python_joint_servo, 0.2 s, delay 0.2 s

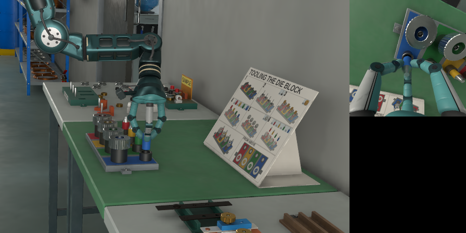R joints 9 13 80 -40 -94 -91, 436 -129 889, -1 0 -100, 19 98 0, 17, tips 0 -18 152, 14 8 152, -14 8 152. Torso joints 829. Base. Camera 25 -1561 1296, 31 92 -23, 95 -31 6
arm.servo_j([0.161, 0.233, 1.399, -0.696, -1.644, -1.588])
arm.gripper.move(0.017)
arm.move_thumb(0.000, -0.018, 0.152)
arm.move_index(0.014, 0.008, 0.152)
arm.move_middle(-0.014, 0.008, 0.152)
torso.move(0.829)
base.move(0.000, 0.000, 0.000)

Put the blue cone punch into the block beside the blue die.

arm.servo_j([0.156, 0.238, 1.352, -0.695, -1.614, -1.558])
arm.gripper.move(0.002)
arm.move_thumb(0.000, -0.005, 0.145)
arm.move_index(0.001, 0.002, 0.145)
arm.move_middle(0.005, 0.002, 0.142)
